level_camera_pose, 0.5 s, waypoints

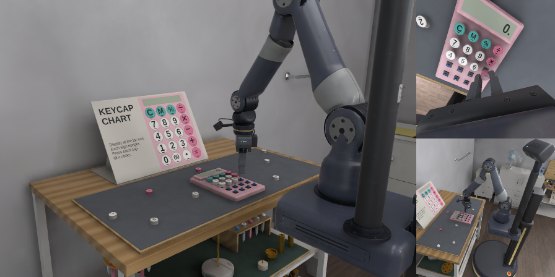R 114 405 1135, 0 100 0, 4 0 100, 20. Base. Camera 474, 0 26 97, 100 -1 0
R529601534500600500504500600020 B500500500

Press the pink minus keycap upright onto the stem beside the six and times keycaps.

R529607534500600500504500600000
